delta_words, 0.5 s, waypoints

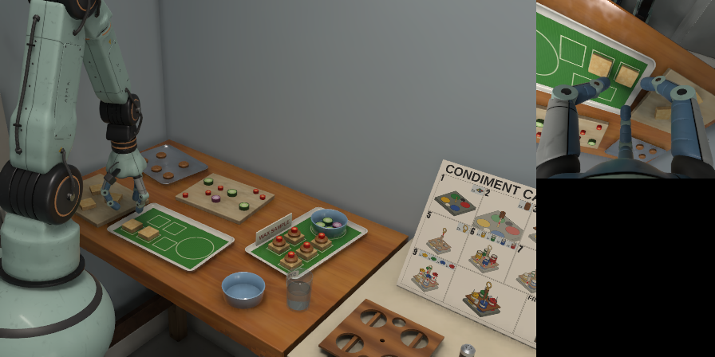R -322 782 1294, 1 100 0, -74 1 67, 50, tips 0 -33 146, 28 16 146, -29 17 146. Base. Camera 1663, 1 48 88, 100 -3 0

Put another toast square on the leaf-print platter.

R left 133 down 6 away 85 cw 15 open 2t500499500i501500500m499501500 B500500500
